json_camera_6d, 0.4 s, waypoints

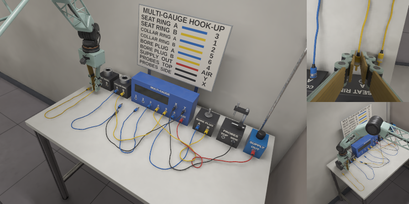R -348 -92 1218, -7 78 62, -84 -38 38, 13. Base. Camera 754, 8 -78 -62
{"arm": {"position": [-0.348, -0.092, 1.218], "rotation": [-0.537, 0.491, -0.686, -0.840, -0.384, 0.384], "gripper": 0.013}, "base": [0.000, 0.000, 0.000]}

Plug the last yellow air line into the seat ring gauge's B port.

{"arm": {"position": [-0.315, -0.094, 1.219], "rotation": [-0.520, 0.492, -0.698, -0.851, -0.371, 0.373], "gripper": 0.000}, "base": [0.000, 0.000, 0.000]}
